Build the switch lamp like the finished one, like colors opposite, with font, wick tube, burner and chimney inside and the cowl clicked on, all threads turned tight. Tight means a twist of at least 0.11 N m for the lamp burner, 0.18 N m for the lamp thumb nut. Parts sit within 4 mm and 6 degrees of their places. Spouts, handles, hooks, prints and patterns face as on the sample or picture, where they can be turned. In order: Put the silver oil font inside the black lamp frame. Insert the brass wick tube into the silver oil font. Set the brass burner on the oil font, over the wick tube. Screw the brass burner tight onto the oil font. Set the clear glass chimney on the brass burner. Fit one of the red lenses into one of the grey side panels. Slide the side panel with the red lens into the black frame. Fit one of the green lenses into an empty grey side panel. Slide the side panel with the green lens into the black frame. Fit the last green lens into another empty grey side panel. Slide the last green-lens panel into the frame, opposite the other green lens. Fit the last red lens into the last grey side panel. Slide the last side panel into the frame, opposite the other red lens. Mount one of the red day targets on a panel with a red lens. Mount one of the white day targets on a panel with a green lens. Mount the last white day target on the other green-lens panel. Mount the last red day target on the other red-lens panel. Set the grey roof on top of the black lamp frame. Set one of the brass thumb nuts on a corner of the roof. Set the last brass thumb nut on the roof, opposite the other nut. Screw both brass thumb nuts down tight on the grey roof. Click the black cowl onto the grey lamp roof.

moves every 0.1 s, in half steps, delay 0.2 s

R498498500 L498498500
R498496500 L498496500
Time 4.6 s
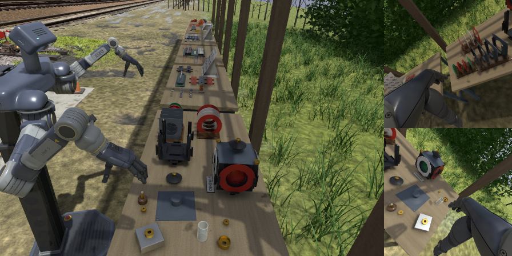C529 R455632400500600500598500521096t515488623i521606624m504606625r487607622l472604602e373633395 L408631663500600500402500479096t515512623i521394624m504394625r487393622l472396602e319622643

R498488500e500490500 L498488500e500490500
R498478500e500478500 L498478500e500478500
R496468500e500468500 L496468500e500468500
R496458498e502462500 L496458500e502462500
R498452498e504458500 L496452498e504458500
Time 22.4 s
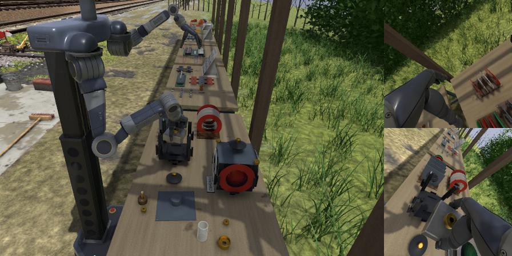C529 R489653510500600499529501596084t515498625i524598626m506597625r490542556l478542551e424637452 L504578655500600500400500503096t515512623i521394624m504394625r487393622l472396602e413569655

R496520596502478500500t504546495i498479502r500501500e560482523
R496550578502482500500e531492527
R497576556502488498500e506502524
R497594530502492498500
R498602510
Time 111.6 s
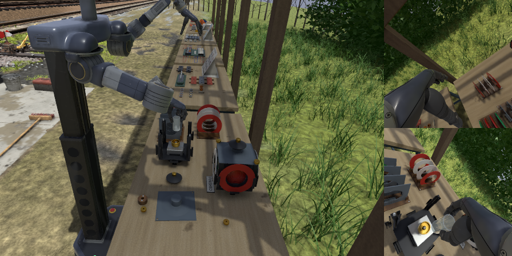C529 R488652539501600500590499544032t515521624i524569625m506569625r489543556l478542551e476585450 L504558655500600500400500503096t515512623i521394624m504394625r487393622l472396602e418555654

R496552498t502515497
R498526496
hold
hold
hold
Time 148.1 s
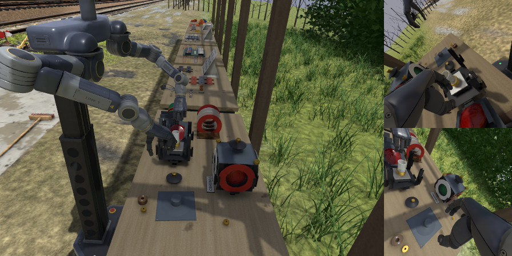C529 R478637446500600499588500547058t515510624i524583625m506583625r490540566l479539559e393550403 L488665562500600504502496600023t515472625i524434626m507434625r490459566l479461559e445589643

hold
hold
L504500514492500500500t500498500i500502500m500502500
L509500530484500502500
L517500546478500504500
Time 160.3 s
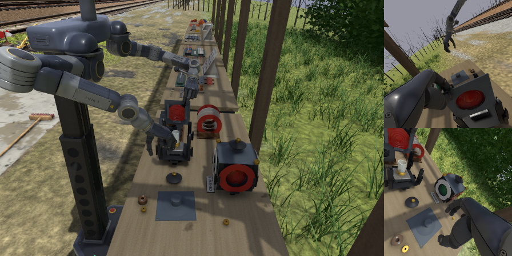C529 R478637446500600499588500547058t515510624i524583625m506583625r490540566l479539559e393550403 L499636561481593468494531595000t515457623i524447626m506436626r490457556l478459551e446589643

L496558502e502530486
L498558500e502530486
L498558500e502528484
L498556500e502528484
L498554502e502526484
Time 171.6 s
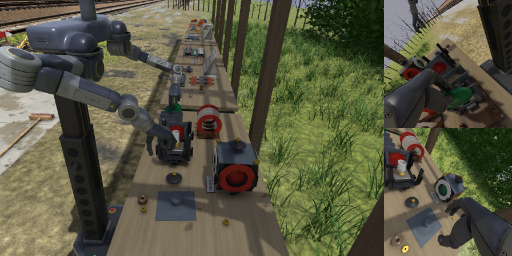C529 R478637446500600499588500547058t515510624i524583625m506583625r490540566l479539559e393550403 L478666618500600492504508600001t515463623i523447625m506447626r490457555l478458550e411591651

L498518494
L496512488500502500500
L496506486
hold
hold
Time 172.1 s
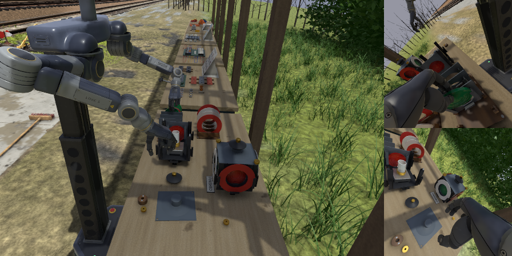C529 R478637447500600499588500547058t515510624i524583625m506583625r490540566l479539559e393550403 L477671616500600492505508600001t515463623i523447625m506447625r490457555l478458550e413593651

L498498496
hold
Lt504465481i497513493m499515490l501500500
Lt500501500i501488500m502487499
Lt501500500i499488500m503488499
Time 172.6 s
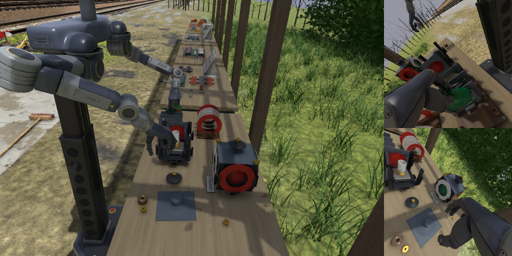C529 R478637447500600499588500547058t515510624i524583625m506583625r490540566l479539559e393550403 L477672615500600492505508600001t515463623i523447625m506447626r490457555l478458550e413593651

Lt500501500i499488500m506488498
Lt500499500i501487499m505485500
L498500496i502491500m501492501
Li502496500m498497502
hold
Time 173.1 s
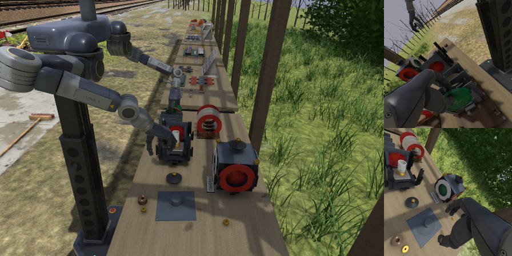C529 R478637447500600499588500547058t515510624i524583625m506583625r490540566l479539559e393550403 L477672615500600492505508600018t515465624i523432625m510432624r490456555l478458550e413593651

hold
Li501501500
hold
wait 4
L498510500
L498520500
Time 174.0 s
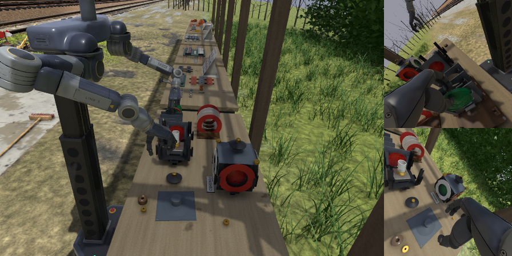C529 R478637447500600499588500547058t515510624i524583625m506583625r490540566l479539559e393550403 L478672615500600492505508600022t515466624i526428625m508429626r490456555l478458550e413593651

L498524500
L498524500
L498524500
L498524500
L498522500e508508496
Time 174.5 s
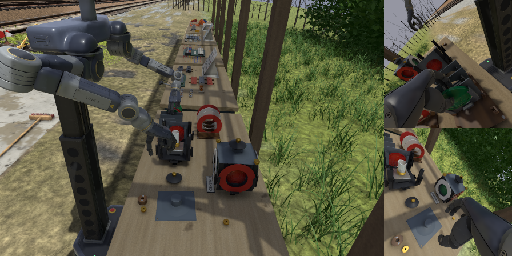C529 R478637447500600499588500547058t515510624i524583625m506583625r490540566l479539559e393550403 L477677616499600492505508600022t515466624i526429625m508429626r490456555l478458550e414596649

L498520500e508506496
L498512500e504504496
hold
hold
hold
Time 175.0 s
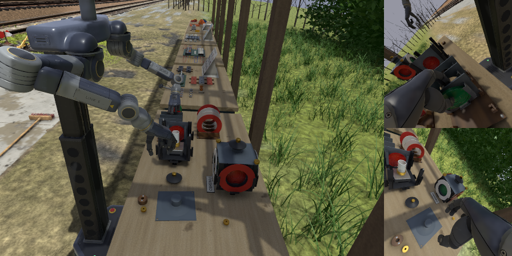C529 R478637447500600499588500547058t515510624i524583625m506583625r490540566l479539559e393550403 L477682616499600492505508600022t515466624i526429625m508429626r490456555l478458550e416599648

Lt500502501i498503501m498506500r500503511l501503509
hold
L500494500500498500500t500502500i498504500
L500484502498498500500t500504500i499504500r500500502l500500502
L498478506498496500500
L498478506498496500500t500503500
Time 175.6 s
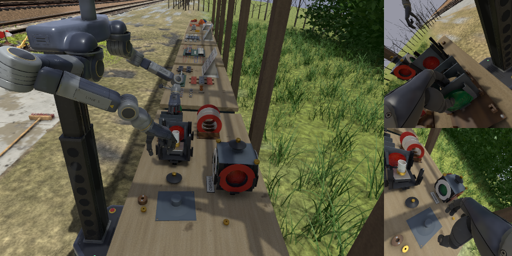C529 R478637446500600499588500547058t515510624i524583625m506583625r490540566l479539559e393550403 L477682616499600492505508600020t515468625i524431625m506434626r490460566l479461559e416598648

L498482504
hold
hold
hold
hold
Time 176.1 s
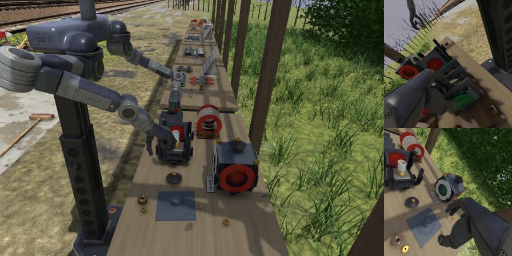C529 R478637446500600499588500547058t515510624i524583625m506583625r490540566l479539559e393550403 L478677617500600490503510599022t515472625i524434625m506435626r490460566l479461559e414597649

hold
L498500500
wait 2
L500500494t500495500i500504500m500505500
L500500490t500494500i500505500m500506500
Lt500494500i500505500m500506500
Lt500494500i500506500m500506500
Lt500494500i500506500m500506500
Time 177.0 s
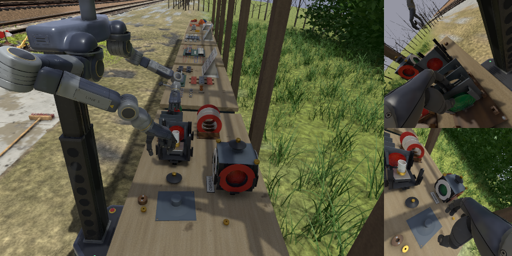C529 R478637446500600499588500547058t515510624i524583625m506583625r490540566l479539559e393550403 L478678616500600490503510599015t515468625i524437626m506438626r490460566l479461559e414597649

Lt500500499i500506499m500501499
Lt501492498i499503499m500505498
Lt501489496i499503498m500505497r500500499l500500499
Li499503499r500500498
Lt501492498i500503499m499505498l500500498
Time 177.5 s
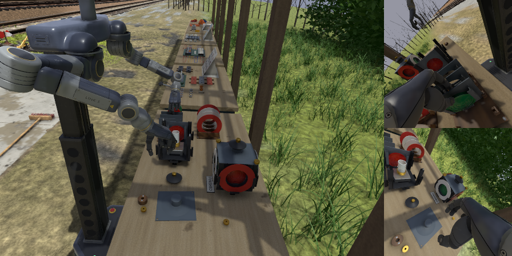C529 R478637446500600499588500547058t515510624i524583625m506583625r490540566l479539559e393550403 L478678616500600490503510599007t515466625i524444626m506443626r490460566l479461559e414597649

Lt501491498i499504499r500500498
Lt501490497i499505498m499506497
Lt501488496i499506498m500507497
L498498500t501487496m500508497r500500499
L498492500t502486495i499507498l500499499
L498482498500500500500t502484494m499508496
L498470498t502482493i499508497m499509495e498478510
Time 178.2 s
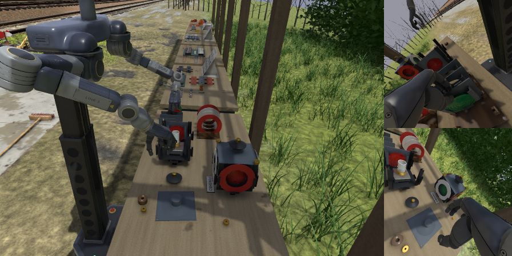C529 R478637446500600499588500547058t515510624i524583625m506583625r490540566l479539559e393550403 L478677616500600491503509600002t515462624i523445625m507445625r490460563l479461557e414597649

L498466498t502481493i498508497m499510495
L496478500t502480492i498509497r500499499
L498490500t502478492m499510495
Lt503477490i498509496m499511494l501500499
Lt503476490i498510496
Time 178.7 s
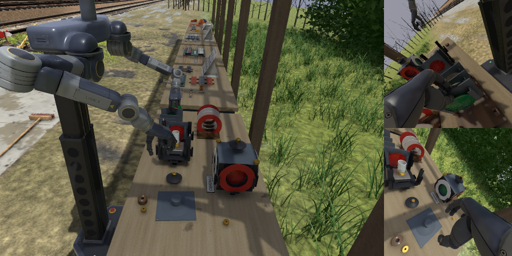C529 R478637447500600499588500547058t515510624i524583625m506583625r490540566l479539559e393550403 L478672616499600491503509600001t515462625i523446625m507445626r490459562l478460556e413593651

L498498498t503475489m499512494
Lt503474489i498511496r500500499
Lt502480492i498508497m498509495
L496492498t500493498i499503499m499503499r499500500
L498488498t500501500i500499500m500499500r500500501
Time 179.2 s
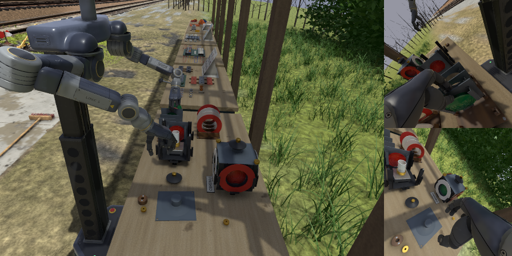C529 R478637447500600499588500547058t515510624i524583625m506583625r490540566l479539559e393550403 L478672616499600491503509600001t515462625i524446625m508446626r490459561l479460555e413593651

Lt500502500i500498500m501498500
L498496500t500504500i500496500m500496500
Lt500508500i500491500m500491500r500500501l500500501
Lt500509500i500491500m499490500r500500502l500500502
Li500493500r500501503
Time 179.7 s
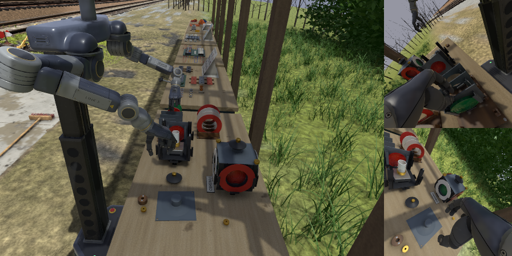C529 R478637446500600499588500547058t515510624i524583625m506583625r490540566l479539559e393550403 L478670615499600491503509600005t515464625i524444625m507444626r490459562l479460555e413593651

Lr500501503l500500502
Ll500500502
hold
Ll500501501
Lr500500501
Ll500501501
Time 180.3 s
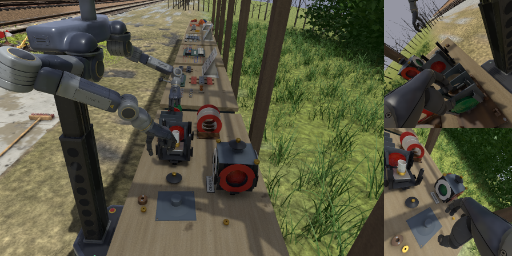C529 R478637446500600499588500547058t515510624i524583625m506583625r490540566l479539559e393550403 L478670616499600491503509600023t515473625i524435625m506434626r490460566l478461559e413593651

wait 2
L496510502t500494500i500505500m500506500
L496522502498500500500
L498528502t500494500i500505500m500506500
L498526502t500494500i500505500m500506500
L498520500t500494500i500505500m500506500
L498510500t500494500i500505500m500506500
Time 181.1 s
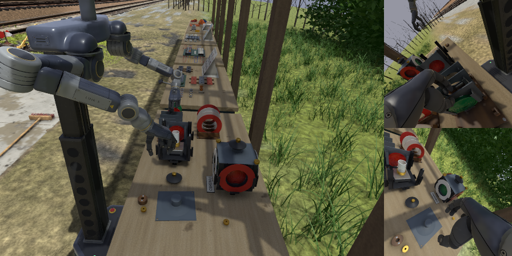C529 R478637446500600499588500547058t515510624i524583625m506583625r490540566l479539559e393550403 L478674616499599490503510599013t515467625i524439625m506439626r490460566l478461560e413596650

L498504500t500499500i500505500m500506500
Li500505500m500501499
Lt501490497i499503499m499504498r500500499
Lt503470487i497510495m499512493r500500498l501499498
Lt507452471i495520489m498522487r500500497l501500497
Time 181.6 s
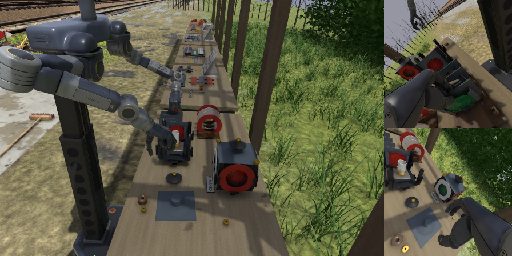C529 R478637446500600499588500547058t515510624i524583625m506583625r490540566l479539559e393550403 L478677616499599490503510599003t515464625i524446626m507446626r490460566l478461560e414597649

Lt511444455i493529482m497529479r500500497l501500497
Lr500500497l500500497
L498498496t511443454m497529479r500500497
L498490496i493527484m497528480r500500497l501499498
L498480498t511442453r500500497l501499498
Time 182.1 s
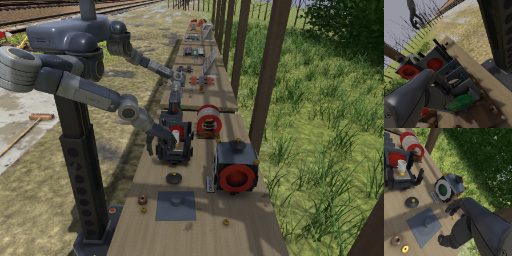C529 R478637447500600499588500547058t515510624i524583625m506583625r490540566l479539559e393550403 L478677616500600491502509600000t515462625i524447625m506447625r491460563l479461556e414597649

L498468498m497526481l500499498e496480508
L496464498r499499497l500500498
L496476498
Ll500499498
hold
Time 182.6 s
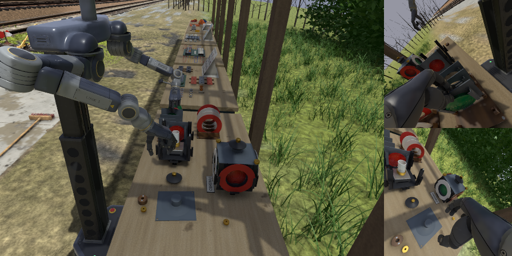C529 R478637447500600499588500547058t515510624i524583625m506583625r490540566l479539559e393550403 L478673616499600491502509600000t515462625i523449624m506449625r490460559l479460553e413594650

Li494525485m497526482r500499499
L498494498
L496474498
L496446498r500498499
L498418496e488458514
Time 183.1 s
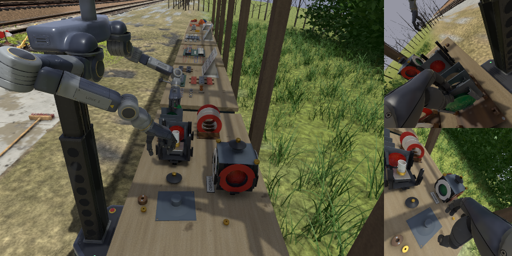C529 R478637447500600499588500547058t515510624i524583625m506583625r490540566l479539559e393550403 L478671616499600491502509600000t515462625i523449624m506449625r490459557l478459551e413593650

L498400498e490446516
L496390494498504500500e492444514
L494392486498510500500e498448510
L495400468500520500500e512450508
L493412450500528500500e532458505
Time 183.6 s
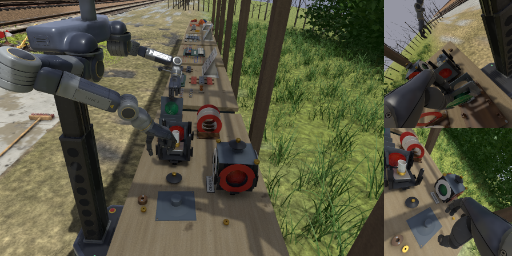C529 R478637446500600499588500547058t515510624i524583625m506583625r490540566l479539559e393550403 L478650615500599490504510599000t514461624i522450624m506450624r490457556l478459551e409582654

L491432440500534500500e542470501
L491450438500538498500e546478499
L491466438500538498500e556480495
L489476438500538500500
L489482436500538500500
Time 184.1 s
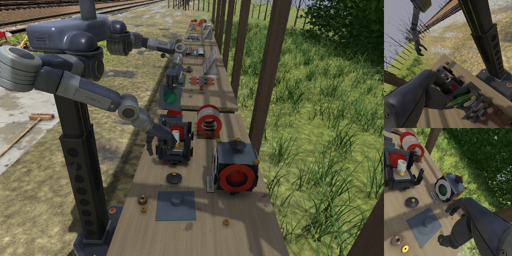C529 R478637446500600499588500547058t515510624i524583625m506583625r490540566l479539559e393550403 L476629603498600491530510595000t514461624i522450624m506449624r490457556l478459551e417572655

L489486438500536498500e562496485
L489488438500536498500e568492479
L489488438500538500500e575494473
L489488436500538500500t512443452i495522486e575494469
L491488436500536498500e573494465
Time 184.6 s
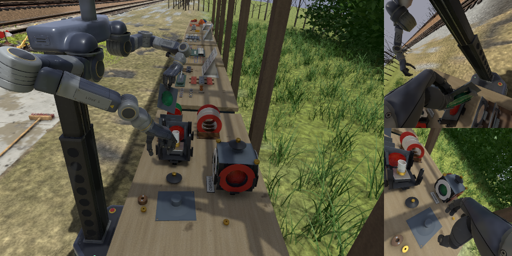C529 R478637447500600499588500547058t515510624i524583625m506583625r490540566l479539559e393550403 L474624586496600493562508578000t514461624i522450624m506449624r490457556l478459551e434569651

L491488438500536498500e573494459
L489488438500538498500
L489488438500538498500
L489490438500538500500e571496441
L489490438500536500500e569492435
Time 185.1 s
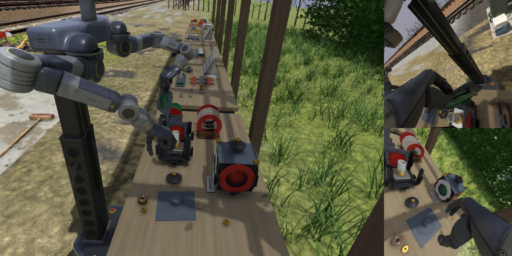C529 R478637446500600499588500547058t515510624i524583625m506583625r490540566l479539559e393550403 L472621568494600495585507552000t514460624i523450624m506449625r490457556l478459551e454568641

L489488438500536498500e563492429
L489488440500538498500e559496425
L489492442500536498500e554498421
L489502448502532500500e543502429
L491514460500526500500e533506439
